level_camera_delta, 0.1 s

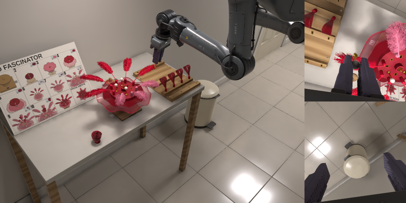R 545 741 1474, 0 100 0, -97 0 -23, 94. L 58 659 1116, -13 99 7, -58 -2 -81, 14. Base. Camera 1703, 3 63 77, 100 -5 0

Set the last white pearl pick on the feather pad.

R500500500 L453478474497521504499 B500500500
